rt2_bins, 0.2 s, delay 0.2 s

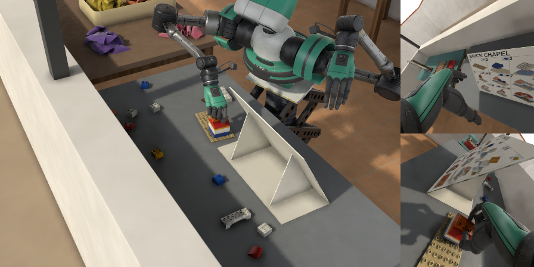R 454 27 70, 1 0 -100, 46 89 1, 16, tips 17 25 107, 18 67 108, 6 45 63, -10 43 56, -22 42 51. L 390 423 337, 0 0 -100, -91 -42 0, 96, tips 15 12 123, 21 -106 124, 4 -106 125, -13 -107 122, -28 -104 102. Base. Camera 1584 971 1189, -57 -53 -63, -68 73 0

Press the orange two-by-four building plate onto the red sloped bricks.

0 128 128 133 127 129 128 221 129 133 127 128 125 127 128 127 136 128 126 135 129 126 134 128 128 128 128 128 128 0 128 128 128 128 128 128 128 128 128 128 128 128 128 128 128 128 128 128
